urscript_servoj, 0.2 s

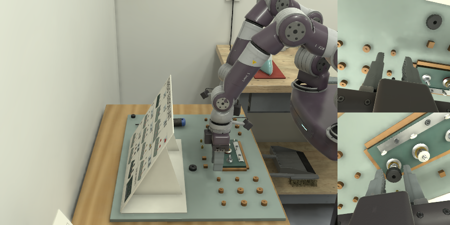R joints -23 24 24 106 0 25 -138, 388 -52 75, 0 0 -100, 32 95 0, 34. L joints -5 23 31 95 -1 30 6, 443 158 79, 1 0 -100, 0 -100 0, 34. Torso joints 702. Base. Camera 604 1219 781, -1 -90 -44, -100 1 0
servoj([-0.3983, 0.4240, 0.4212, 1.8530, -0.0067, 0.4435, -2.4116]) # right
rq_move(163) # right
servoj([-0.0846, 0.3962, 0.5444, 1.6579, -0.0097, 0.5284, 0.0968]) # left
rq_move(162) # left
set_torso([0.702])
set_base([0.000, 0.000, 0.0000])

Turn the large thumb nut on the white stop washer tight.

servoj([-0.3977, 0.4216, 0.4236, 1.8519, -0.0081, 0.4441, -2.8093]) # right
set_base([0.000, 0.000, -0.0003])
